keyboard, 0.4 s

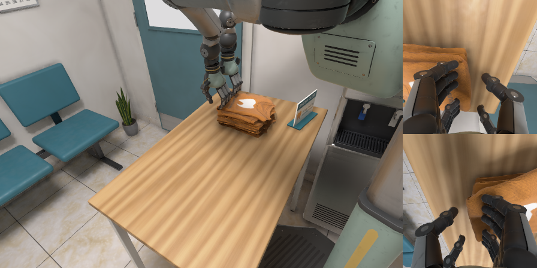R 80 511 979, -2 100 -6, 83 -2 -56, 45, tips 0 -32 144, 23 30 146, 0 30 147, -23 30 146. L 25 515 894, 7 100 3, -82 4 57, 45, tips 0 32 145, 23 -30 146, 0 -30 147, -23 -30 147. Base. Camera 618, -5 61 79, 100 8 0

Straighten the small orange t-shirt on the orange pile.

R> a6 r8 w4 j1 x1 L> a8 r7 w4 j1
